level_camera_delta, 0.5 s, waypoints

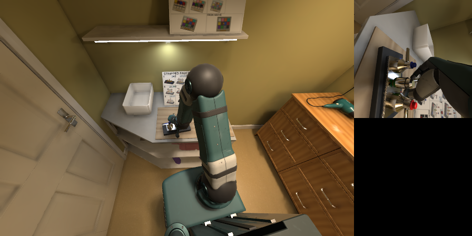R -5 714 529, 30 86 42, -81 0 59, 18, tips 15 24 124, 15 70 125, 7 43 74. Base. Head -12 52. Camera 821, 0 78 62, 100 0 0

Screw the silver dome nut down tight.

R500500500497502501494t500504500i500496500m500500500 B500500500
